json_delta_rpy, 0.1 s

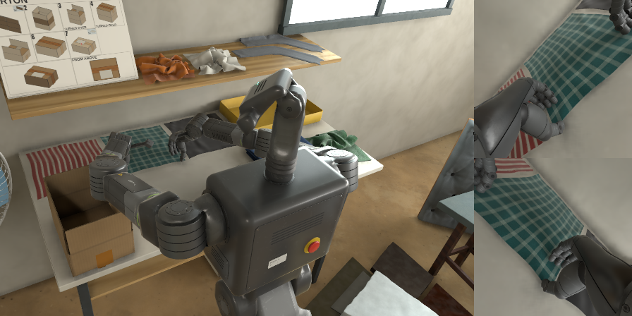R 699 -89 815, 0 0 -100, 98 21 0, 36, tips 15 21 125, 21 73 125, 4 73 125, -13 73 121, -28 75 109. L 700 135 815, 0 0 -100, -98 21 0, 35, tips 15 -22 124, 21 -72 125, 4 -72 125, -12 -73 121, -28 -75 109. Base. Camera -490 480 1805, 65 -47 -60, -52 -85 10

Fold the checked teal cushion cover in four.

{}
